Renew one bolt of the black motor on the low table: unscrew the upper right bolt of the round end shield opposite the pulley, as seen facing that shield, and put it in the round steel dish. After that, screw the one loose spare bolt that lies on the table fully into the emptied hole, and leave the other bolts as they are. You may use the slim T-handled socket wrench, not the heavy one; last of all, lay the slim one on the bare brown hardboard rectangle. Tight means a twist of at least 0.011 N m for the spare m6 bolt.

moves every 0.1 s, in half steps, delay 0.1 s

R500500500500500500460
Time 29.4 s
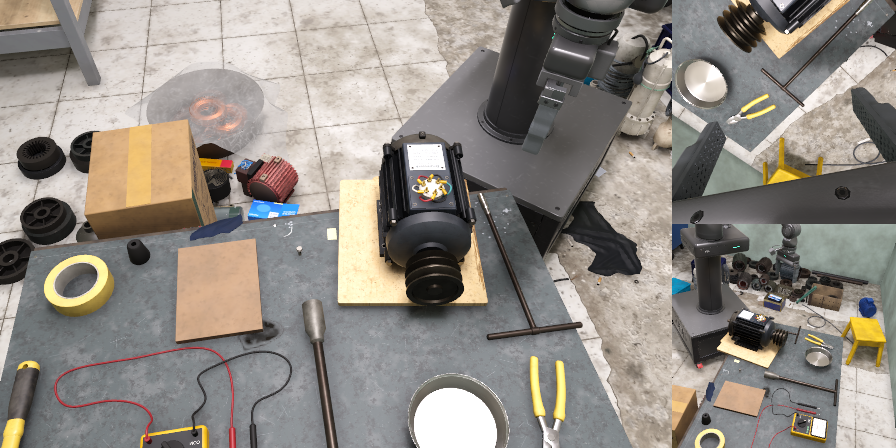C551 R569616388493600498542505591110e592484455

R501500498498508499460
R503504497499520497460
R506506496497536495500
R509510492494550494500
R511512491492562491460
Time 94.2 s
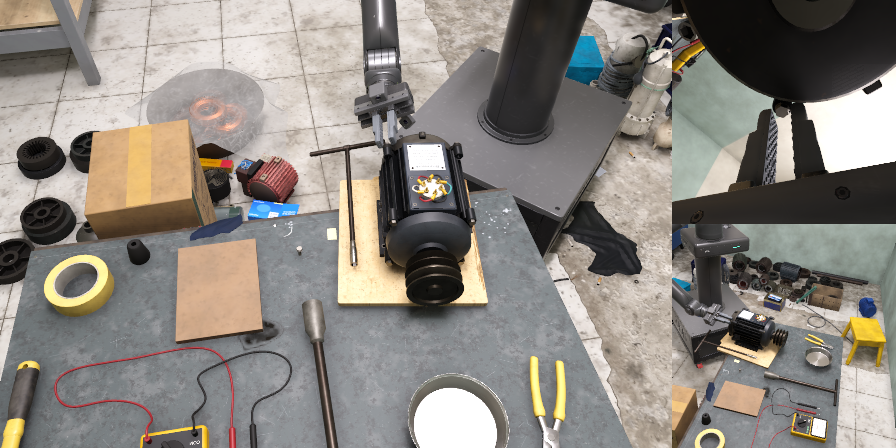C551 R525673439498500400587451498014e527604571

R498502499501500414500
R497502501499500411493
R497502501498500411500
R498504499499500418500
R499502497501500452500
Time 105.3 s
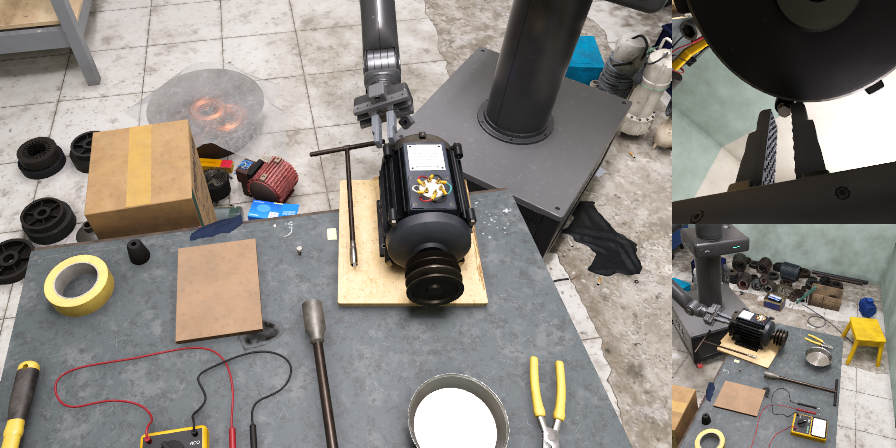C551 R524673439498499400588452498015e525602570

R498502499499500413500
R498502499499500411500
R497502501499498411500
R498502499499498418492
R498502499500500449500
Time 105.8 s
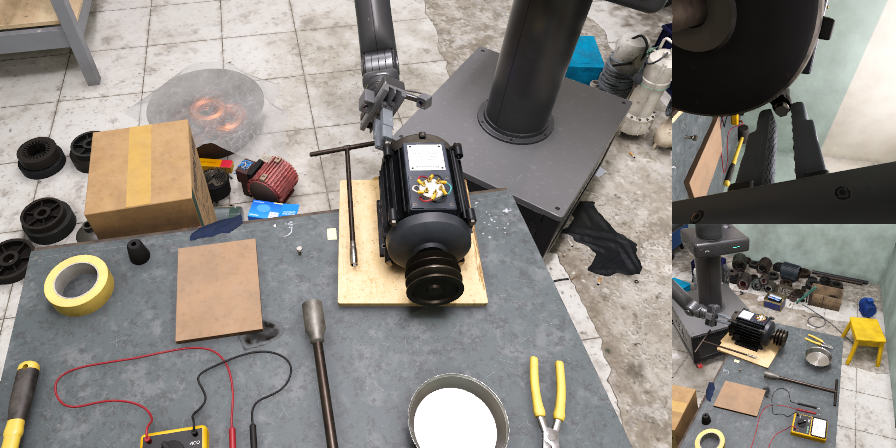C551 R524674440498500400526403500015e519596562

hold
R500500500501500503500
R502500501500500513500
R502498501499500542500
R502496501501500574500
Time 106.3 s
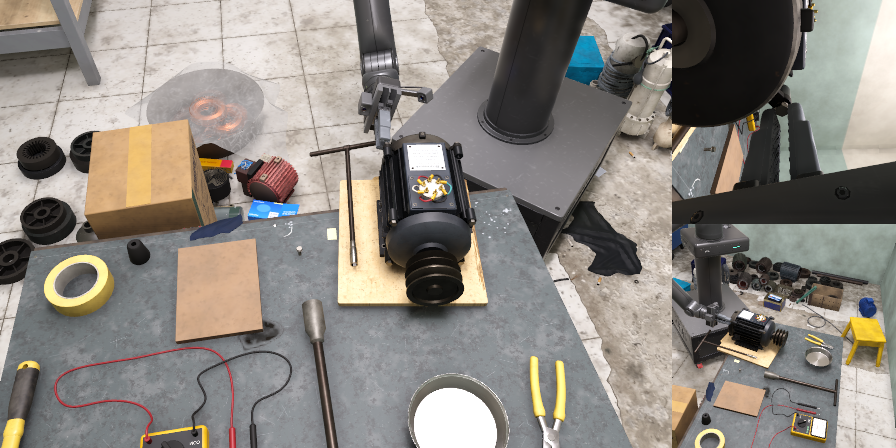C551 R524674439498499400532405500010e520597563

R504496501501500589500
R504498501501500589500e521520526
R504498501501500589500e523522526
R502498501501500582506e525524527
R502500501500502551500e517516518
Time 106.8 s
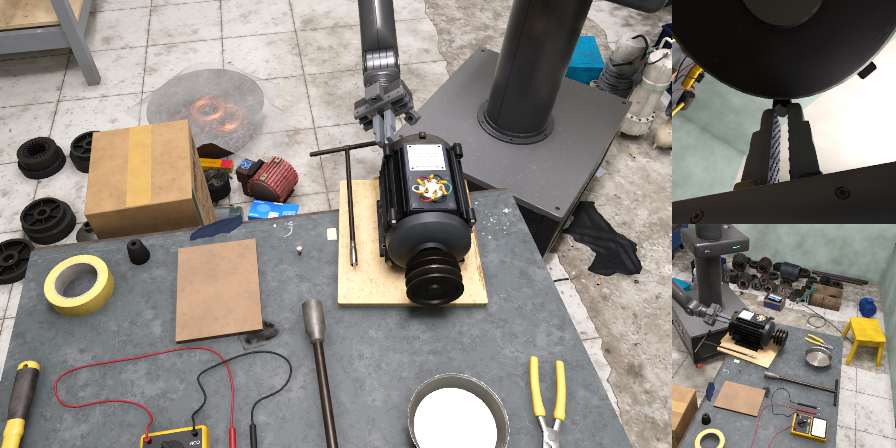C551 R525673439499499400591458499009e525602570

Re504504506
R498500499501500498500
R498500499500500487500
R497500501501500458500
R498502499501500427500
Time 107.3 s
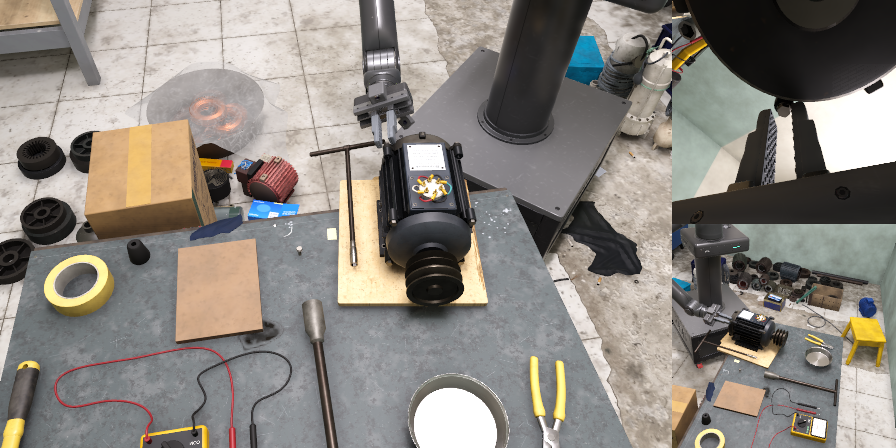C551 R524673440498500400588452498015e525601569

R498500499499500413500
R498502499499500411500
R498502499499500411500
R498504499499500418492
R497502501500500449500
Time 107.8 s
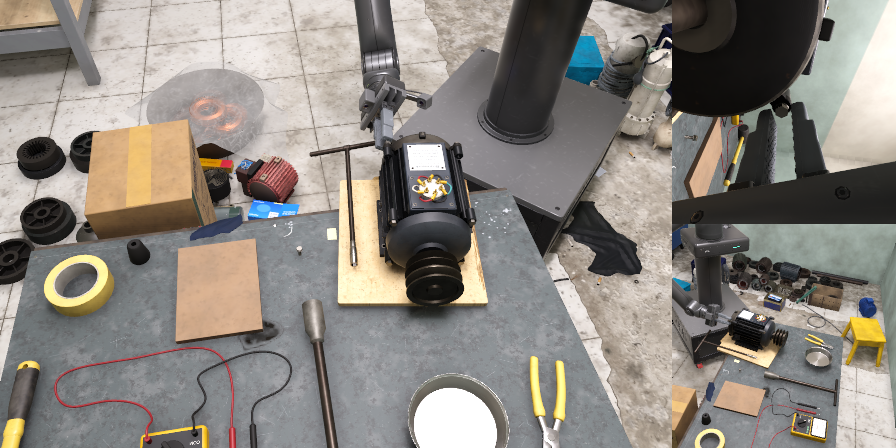C551 R524674440498500400526404500015e518595561

hold
R500500500499500502500
R500500500500500513500
R500498500501500542500
R502496501499500573500
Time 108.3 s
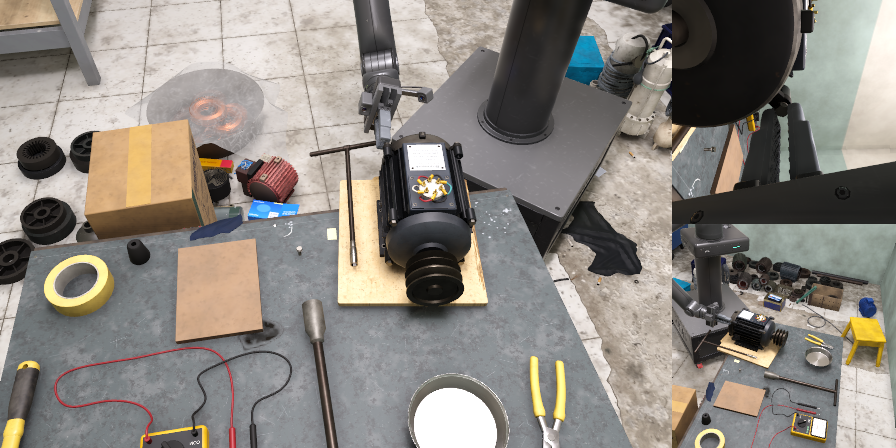C551 R524674440498500400533406500009e519596562

R502496501501500587497
R502498501501500589500
R502498501501500589500
R502500501500502584506
R502500501500502551500
